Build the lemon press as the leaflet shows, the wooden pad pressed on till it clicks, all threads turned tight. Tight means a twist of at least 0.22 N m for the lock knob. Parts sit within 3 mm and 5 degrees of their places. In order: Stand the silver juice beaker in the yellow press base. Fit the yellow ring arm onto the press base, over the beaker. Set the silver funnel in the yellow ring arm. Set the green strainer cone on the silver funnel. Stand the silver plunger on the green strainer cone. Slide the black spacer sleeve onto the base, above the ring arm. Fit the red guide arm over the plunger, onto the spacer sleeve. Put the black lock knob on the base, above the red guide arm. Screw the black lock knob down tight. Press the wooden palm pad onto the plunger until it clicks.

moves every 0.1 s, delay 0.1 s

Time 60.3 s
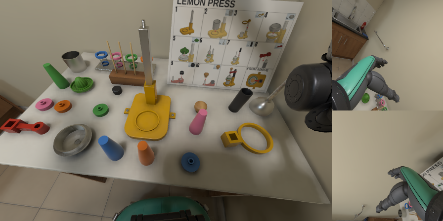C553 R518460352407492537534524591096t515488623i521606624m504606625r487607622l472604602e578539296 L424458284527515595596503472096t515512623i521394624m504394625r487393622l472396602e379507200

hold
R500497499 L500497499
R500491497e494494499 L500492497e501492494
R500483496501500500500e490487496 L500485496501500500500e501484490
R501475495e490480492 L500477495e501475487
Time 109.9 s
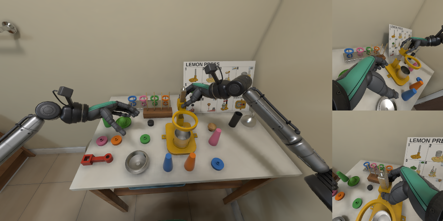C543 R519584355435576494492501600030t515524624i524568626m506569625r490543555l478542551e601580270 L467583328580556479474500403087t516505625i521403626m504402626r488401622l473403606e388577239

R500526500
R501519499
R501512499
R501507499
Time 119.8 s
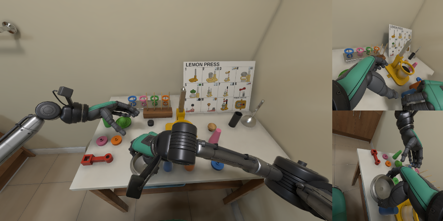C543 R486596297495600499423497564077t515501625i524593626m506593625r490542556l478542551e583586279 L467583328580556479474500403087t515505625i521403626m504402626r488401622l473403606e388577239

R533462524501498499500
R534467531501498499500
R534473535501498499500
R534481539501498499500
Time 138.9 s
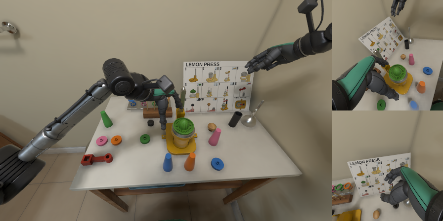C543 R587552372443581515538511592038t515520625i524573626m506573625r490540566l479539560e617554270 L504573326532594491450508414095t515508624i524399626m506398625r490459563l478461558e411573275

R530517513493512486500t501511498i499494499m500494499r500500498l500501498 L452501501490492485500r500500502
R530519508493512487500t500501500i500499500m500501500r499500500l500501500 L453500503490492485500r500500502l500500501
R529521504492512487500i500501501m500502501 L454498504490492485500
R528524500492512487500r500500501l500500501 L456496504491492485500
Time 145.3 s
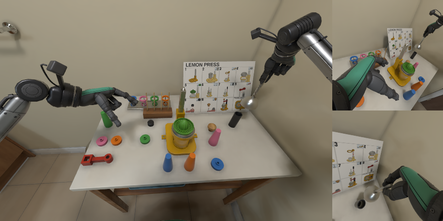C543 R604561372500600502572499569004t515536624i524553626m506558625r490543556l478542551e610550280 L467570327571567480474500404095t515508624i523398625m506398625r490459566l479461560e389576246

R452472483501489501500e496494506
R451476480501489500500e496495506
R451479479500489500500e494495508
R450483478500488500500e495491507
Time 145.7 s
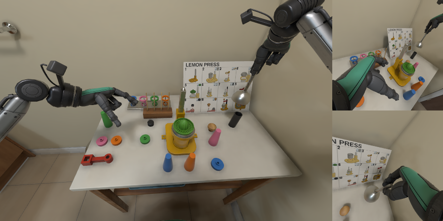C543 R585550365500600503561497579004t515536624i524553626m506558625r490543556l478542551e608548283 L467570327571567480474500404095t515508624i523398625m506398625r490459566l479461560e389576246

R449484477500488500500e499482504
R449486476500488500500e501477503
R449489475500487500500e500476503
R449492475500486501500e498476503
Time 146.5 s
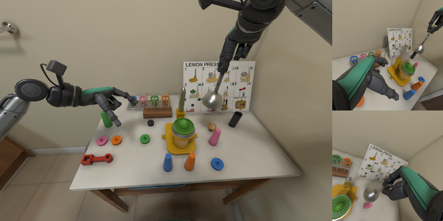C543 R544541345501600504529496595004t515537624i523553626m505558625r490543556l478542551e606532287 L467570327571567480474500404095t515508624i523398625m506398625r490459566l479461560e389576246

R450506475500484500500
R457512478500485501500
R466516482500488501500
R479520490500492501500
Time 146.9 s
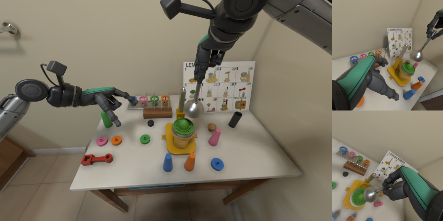C543 R524544335500600505508495600004t515537624i523552625m505558625r490543556l478542551e600528291 L467570327571567480474500404095t515508624i523398625m506398625r490459566l479461560e389576246

R490522495500496500500
R498522499
R500520499
R501516500
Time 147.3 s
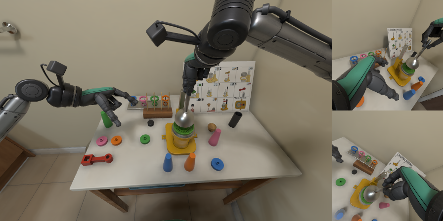C543 R518553332500600505500495600004t515537624i523552625m505558626r490543556l478542551e599532292 L467570327571567480474500404095t515508624i523398625m506398625r490459566l479461560e389576246

R500511500
hold
hold
hold
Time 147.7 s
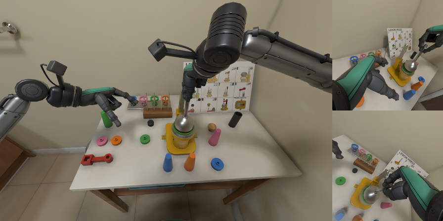C543 R518559332500600505500495600004t515537624i523552625m505558626r490543556l478542551e600535292 L467570327571567481474500404095t515508624i523398625m506398625r490459566l479461560e389576246

hold
hold
Rt501514495i499494498m500490495
hold
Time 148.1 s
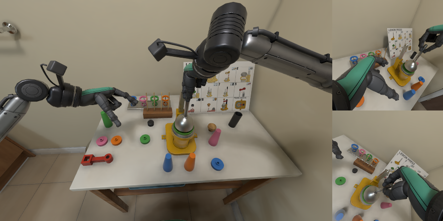C543 R518558332500600505500495600004t515537624i523552625m505558626r490543556l478542551e600535292 L467570327571567481474500404095t515508624i523398625m506398625r490459566l479461560e389576246

hold
R500502499501500500500
R501504499502500500500
R501507499502500500500e505501497
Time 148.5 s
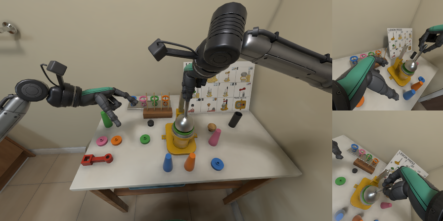C543 R518559332500600505500495600003t515537624i524552625m505558625r490543556l478542551e600535292 L467570327571567481474500404095t515508624i523398625m506398625r490459566l479461560e389576246

R501509498502500501500e505501496
R501508499
R501505500
R500503500
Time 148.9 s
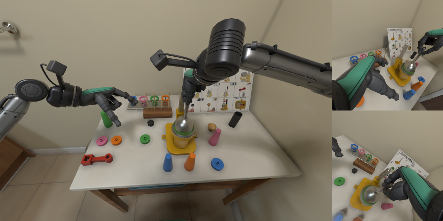C543 R519562332499600508501492600003t515537624i524552625m505558625r490543556l478542551e602536290 L467570327571567480474500404095t515508624i523398625m506398625r490459566l479461560e389576246

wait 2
Rt500507498i499498499m500495498
Rt500499500i500501500m500499500
R500500499m500501500
Rt500498500i500502500m500502500
Rt500498500i500502500m500502500
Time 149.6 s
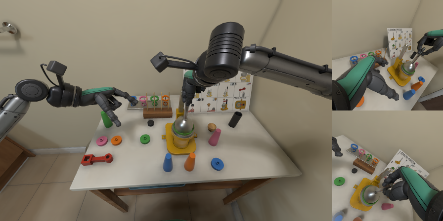C543 R519563332499600508501492600006t515535624i524553626m505559626r490543556l478542551e602536290 L467570327571567481474500404095t515508624i523398625m506398625r490459566l479461560e389576246

R500500500t500497500i500503500m500502500
Rt500492500i500514500m500508499r500499504l500499503
Rt500490500i499518499m501512499
Rt500493500i500513500m501508500r500498507l501498506
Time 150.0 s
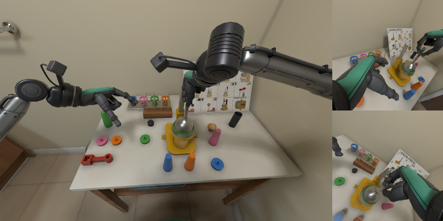C543 R519563332499600508500492600013t515532624i524557625m505563626r490543557l478541551e602536290 L467570327571567481474500404095t515508624i523398625m506398625r490459566l479461560e389576246

Ri500505500m501502500r500500504l501499503
Rr500501503
Ri500499500r500500502l500500502
hold
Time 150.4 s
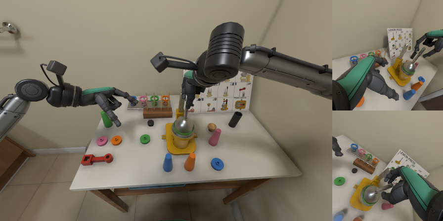C543 R519563332499600508500492600030t515525624i524570625m506570625r490542563l479540556e602536290 L467570327571567481474500404095t515508624i523398625m506398625r490459566l479461560e389576246

hold
R500494499t500494500i500506500m500506500r500499501l500500502
R500487499t500488500i500511500m500511500r500499501
R500476498t501485500i500514500m500514500r500499501l501500501
R502468499r500500501
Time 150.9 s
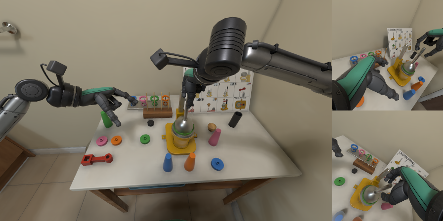C543 R519561332499600508500492600040t514520624i524575625m506575625r490541565l478539559e601535291 L467570327571567481474500404095t515508624i523398625m506398625r490459566l479461560e389576246

R510465501501503502500r500500501
R519468505503506504500t500498500
R532478509504510507500
R543488512505513509500e530501471
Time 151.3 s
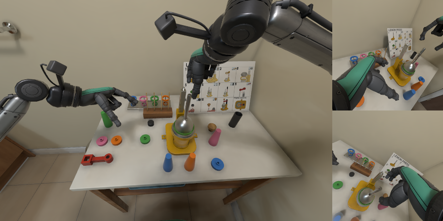C543 R522548332497599510505491599060t515509624i524584625m506584625r490540566l479539559e603531290 L467570327572567481474500404095t515508624i523398625m506398625r490459566l479461560e389576246

R549500512506515510500e536506462
R551507511506515510500e535509457
R551514510506515510500e532510453
R550519509506514510500e529507449
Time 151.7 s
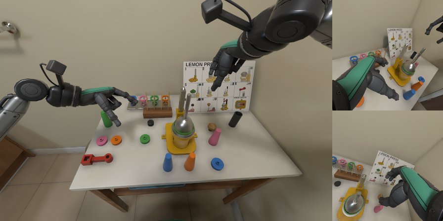C543 R543547338484597520528485595061t515509624i524584625m506584625r490540566l479539559e619534271 L467570327571567481474500404095t515508624i523398625m506398625r490459566l479461560e389576246

R548524508507514510500e524504448
R547526508507515510500e519501450
R546529507506515510500
R544531507506515510500
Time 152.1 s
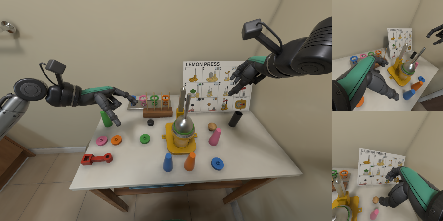C543 R560554342477592531546482587061t515509624i524584625m506584625r490540566l479539559e626535255 L467570327571567480474500404095t515508624i523398625m506398625r490459566l479461560e389576246

R542534506506515510500
R540535507506515510500
R538537507506515510500
R535538507506515510500
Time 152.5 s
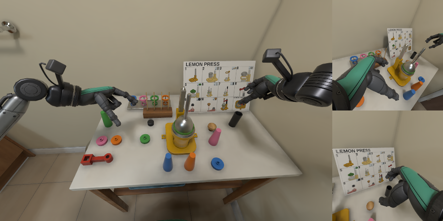C543 R577568345471585544566484574061t515509624i524584625m506584625r490540566l479539559e629534240 L467570327571567481474500404095t515508624i523398625m506398625r490459566l479461560e389576246

R533540506506515509500
R530541506506514510500
R526543507507515510500
R522544507507515510500
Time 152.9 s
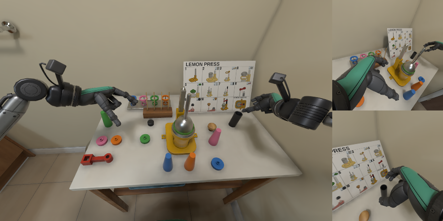C543 R590584349470577556581489558061t515509624i524584625m506584625r490540566l479539559e629533237 L467570327571567481474500404095t515508624i523398625m506398625r490459566l479461560e389576246

R516544507506514510500
R512541507505513509500
R506532505504511507500
R503521503503508505500
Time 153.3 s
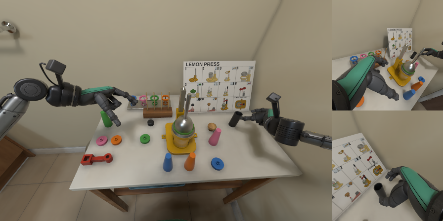C543 R598603353472567569592498538061t515509624i524584625m506584625r490540566l479539559e628539245 L467570327571567481474500404095t515508624i523398625m506398625r490459566l479461560e389576246

R501509502
hold
R500500500
hold
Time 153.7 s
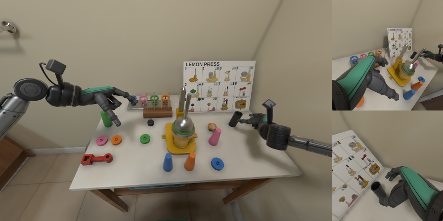C543 R599607353474564572594501534061t515509624i524584625m506584625r490540566l479539559e628540247 L467570327571567481474500404095t515508624i523398625m506398625r490459566l479461560e389576246

hold
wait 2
R498502503
R497506507
R495512513
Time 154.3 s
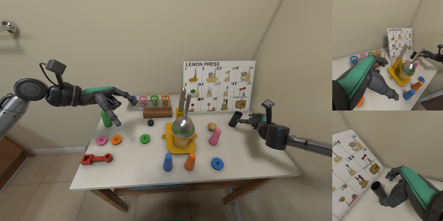C543 R598607354474564572594501534061t515509624i524584625m506584625r490540566l479539559e628541247 L467570327571567481474500404095t515508624i523398625m506398625r490459566l479461560e389576246

R494515517
R493515517
R494513515
R496510510
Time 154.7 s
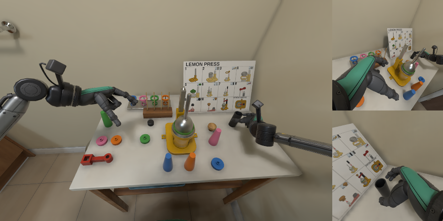C543 R596613361474564572594501534061t515509624i524584625m506584625r490540566l479539559e626545254 L467570327571567481474500404095t515508624i523398625m506398625r490459566l479461560e389576246

R497506506
R499502503
R500500501
hold
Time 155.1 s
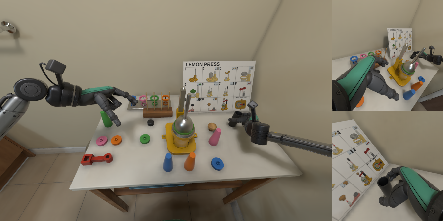C543 R595615363474564572594501534061t515509624i524584625m506584625r490540566l479539559e624547258 L467570327571567481474500404095t515508624i523398625m506398625r490459566l479461560e389576246

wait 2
Rt500504500i500497500m500497500
R500500501t500506500i500495500m500495500
Ri500495500
Rt500505500i500495500m500495500
Rt500504500i500495500m500495500
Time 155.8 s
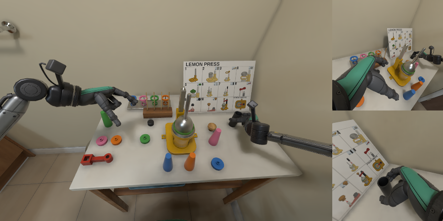C543 R595615363474564572594501534052t515514624i524580625m506580625r490540566l479539559e624548258 L467570327571567481474500404095t515508624i523398625m506398625r490459566l479461560e389576246

Rt500504500i500495500m500495500
Rt500504500i500495500m500495500
Rt500504500i500495500m500495500
Rt500504500i500495500m500495500
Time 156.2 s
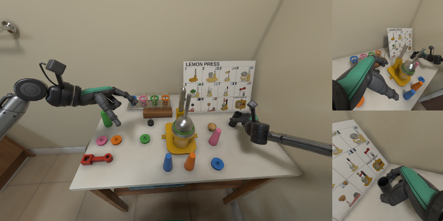C543 R595615363474564572594501534041t515518624i524574625m506574625r490540566l479539559e624548258 L467570327571567481474500404095t515508624i523398625m506398625r490459566l479461560e389576246

Rt500504500i500495500m500495500
Rt500504500i500495500m500498500
R500499500t500501500i500499500
R500496500t500509498i499497499m500496499r500500499l500500499
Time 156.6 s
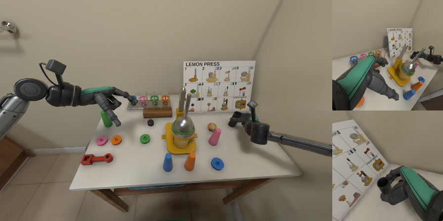C543 R595615363474564572594501534034t515521625i524569626m506570625r490540566l479539559e624548258 L467570327571567481474500404095t515508624i523398625m506398625r490459566l479461560e389576246

R500492499t501518496i499493498m500492497r500500497l500500497
R501483499t502524493i499489497m500489496
R501477500t502522494i499489497r500500497
R500477500t502523494i498488497m499488496r500500497l501501498
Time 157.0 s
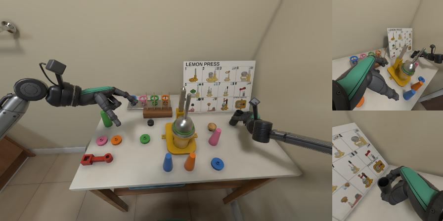C543 R595611363474564572594501534031t515523624i524569625m506570625r490540563l479539557e625546256 L467570327571567480474500404095t515508624i523398625m506398625r490459566l479461560e389576246

R500483500t502522494l501501498
R499491500r500500497l501501498
Rm500489496r500500497l500500498
hold
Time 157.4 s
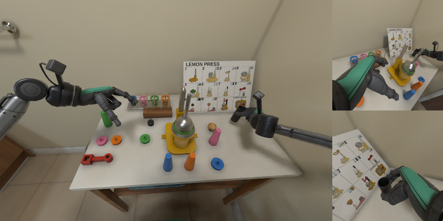C543 R595605363474564572594501534031t515523624i523569625m505569625r490540560l479540554e626544255 L467570327571567481474500404095t515508624i523398625m506398625r490459566l479461560e389576246

Rr500501497l500500498
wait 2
Rr499501499l500501499
Re500507496
hold
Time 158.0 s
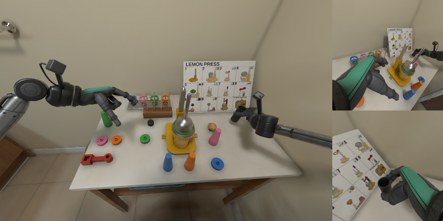C543 R595605363474564572594501534031t515523624i523569625m506569625r490541557l479541552e626544255 L467570327571567481474500404095t515508624i523398625m506398625r490459566l479461560e389576246

Ri499488497r500502499e500508495
Re500508496
Re500510495
R500500500e500510495
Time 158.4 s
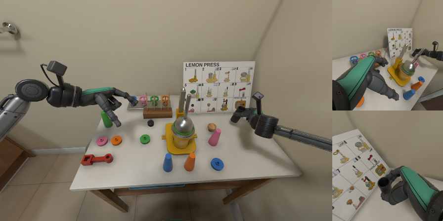C543 R595606363474565572594501534031t515523624i524569625m506569625r490543556l478541551e626548253 L467570327571567481474500404095t515508624i523398625m506398625r490459566l479461560e389576246

Re500509494
Re499511494
Re498514493
R500500499e497517493
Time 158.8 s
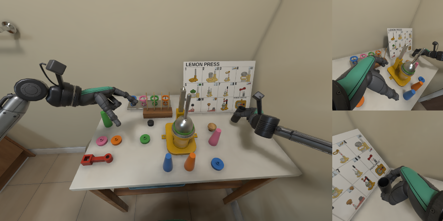C543 R595605363474564572594500534031t515523624i524569625m506569625r490543556l478541551e625552251 L467570327571567481474500404095t515508624i523398625m506398625r490459566l479461560e389576246

Re497519491
Re495523490
Re492527489
R501499500e489531488
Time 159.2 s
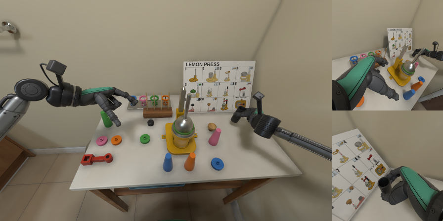C543 R595605363473565572594500534031t515523624i524569625m506569625r490543556l478541551e624559247 L467570327571567480474500404095t515508624i523398625m506398625r490459566l479461560e389576246

R501500499e485535487
Re481539487
R500500500e477540488
Re472541490
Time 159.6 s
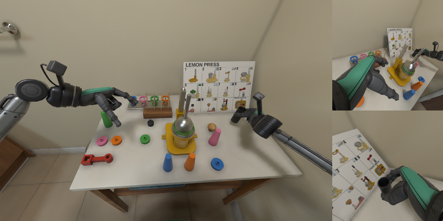C543 R595605363473564572594500535031t515523624i524569625m506569625r490543556l478541551e618573242 L467570327571567481474500404095t515508624i523398625m506398625r490459566l479461560e389576246

R500500500e475532493
Re486517496
hold
hold
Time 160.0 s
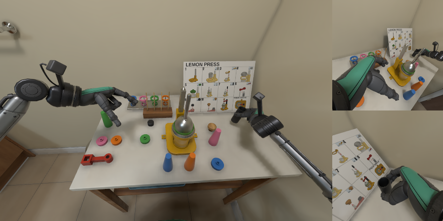C543 R595606363473564572594500534031t515523624i524569625m506569625r490543556l478541551e610585239 L467570327571567481474500404095t515508624i523398625m506398625r490459566l479461560e389576246

R496492500500498501500
R491484501500494500500
R484471501500489500500
R477462501500485500500
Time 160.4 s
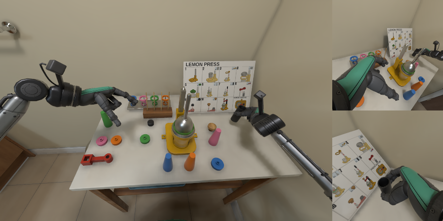C543 R593603363471564571593500538031t515523624i524569625m506569625r490543556l478541551e611584239 L467570327571567481474500404095t515508624i523398625m506398625r490459566l479461560e389576246

R471456501500483499500e517475509
R468455500500482499500e517473512
R465456498499482499500e514475514
R464457497499482500500e511478515
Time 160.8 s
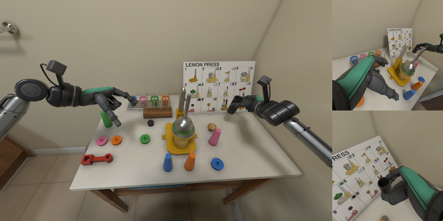C543 R582587363457565563582499557031t515523624i524568625m506569625r490543556l478541551e617576243 L467570327571567481474500404095t515508624i523398625m506398625r490459566l479461560e389576246

R462457497500482500500e508479517
R462459497500483500500
R461461496500483499500
R459462496500483499500
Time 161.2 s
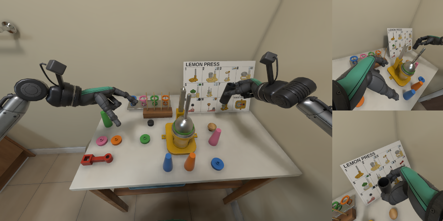C543 R566570361444566550566499575031t515523624i524568625m506569625r490543556l478541551e620567250 L467570327571567481474500404095t515508624i523398625m506398625r490459566l479461560e389576246

R458463495499482500500
R456464495499482500500
R455466495500482500500
R454468495500483500500
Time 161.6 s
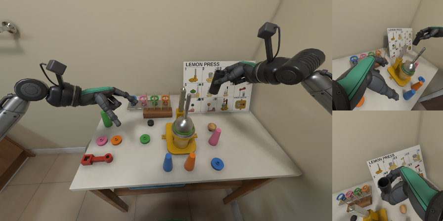C543 R549555358434567534546499589031t515523624i524568625m506569625r490543556l478541551e617564261 L467570327571567481474500404095t515508624i523398625m506398625r490459566l479461560e389576246

R452473496500483500500
R451478496500483499500
R455488497500484499500
R463497498500487500500
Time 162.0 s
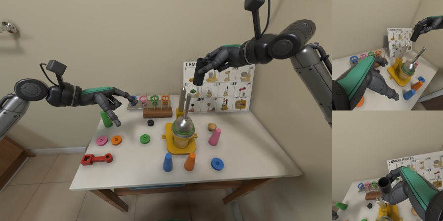C543 R529544356429568517523499597031t515523624i524568625m506569625r490543556l478541551e608564276 L467570327571567481474500404095t515508624i523398625m506398625r490459566l479461560e389576246

R478504500500492500500
R490506500500496500500
R498504500
hold
